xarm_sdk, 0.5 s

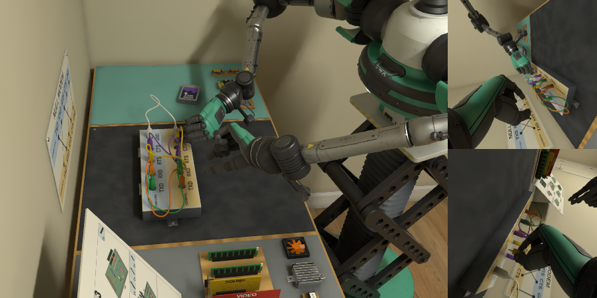R 551 -181 895, 85 -32 -43, 33 94 -4, 0, tips 19 35 124, 16 56 126, 7 45 63, -10 44 56, -22 42 51. L 559 57 1004, 71 -40 -58, 50 87 0, 14, tips 15 -26 125, 15 -67 126, 6 -44 74, -10 -40 66, -21 -39 59. Base. Camera 842 733 1629, -33 -71 -63, -93 37 7
right.set_servo_cartesian([550.9, -180.6, 895.4, -174.3, 64.6, 165.7])
right.set_gripper_position(2)
right.move_thumb(19.4, 35.3, 124.3)
right.move_index(15.9, 56.3, 125.9)
right.move_middle(6.6, 44.7, 62.8)
right.move_ring(-10.0, 43.6, 55.6)
right.move_little(-21.9, 41.6, 50.8)
left.set_servo_cartesian([558.7, 56.7, 1004.3, -180.0, 54.8, 150.3])
left.set_gripper_position(128)
left.move_thumb(14.7, -26.2, 124.6)
left.move_index(15.1, -67.5, 125.6)
left.move_middle(6.2, -43.7, 73.9)
left.move_ring(-9.8, -40.1, 65.9)
left.move_little(-21.5, -39.4, 59.4)
base.move(0.0, 0.0, 0.0)

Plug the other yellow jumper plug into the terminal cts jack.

right.set_servo_cartesian([551.0, -180.6, 898.1, -174.3, 64.7, 165.6])
right.set_gripper_position(0)
right.move_thumb(16.3, 47.3, 120.3)
right.move_index(17.9, 42.1, 120.7)
right.move_middle(6.5, 44.5, 63.4)
right.move_ring(-10.1, 43.8, 55.3)
right.move_little(-21.5, 41.6, 50.9)
left.set_servo_cartesian([558.6, 56.7, 1004.4, -180.0, 54.8, 150.3])
left.set_gripper_position(127)
left.move_thumb(14.1, -27.0, 124.1)
left.move_index(15.0, -68.0, 124.7)
left.move_middle(6.1, -43.9, 74.0)
left.move_ring(-9.8, -40.8, 65.9)
left.move_little(-21.0, -39.5, 58.5)
